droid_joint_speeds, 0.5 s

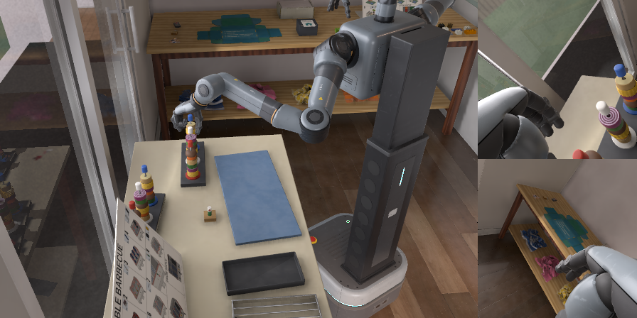R joints 50 92 -32 109 -98 71 -146, 542 -270 394, 0 0 -100, 100 0 0, 96, tips 17 -13 122, 29 106 123, 6 107 125, -18 107 121. L joints -48 46 52 117 61 -65 11, 264 669 234, 0 0 -100, -85 -53 0, 48, tips 16 -14 124, 27 -79 125, 6 -79 125, -13 -40 66. Torso joints 735. Base. Camera -1000 1252 1121, 68 -43 -60, -54 -84 -1

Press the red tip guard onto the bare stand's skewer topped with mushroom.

[0.00, 0.00, 0.00, 0.00, 0.00, 0.00, 0.00, 0.00, 0.000, 0.000, 0.000, 0.000, 0.000, 0.000, 0.000, 0.000, 0.000, 0.000, 0.000, 0.000, -0.01, 0.06, 0.16, 0.03, 0.10, -0.14, 0.02, 0.48, 0.000, 0.000, 0.000, 0.000, 0.000, 0.000, 0.000, 0.000, 0.000, 0.000, 0.000, 0.000, 0.000, 0.000, 0.000, 0.000]
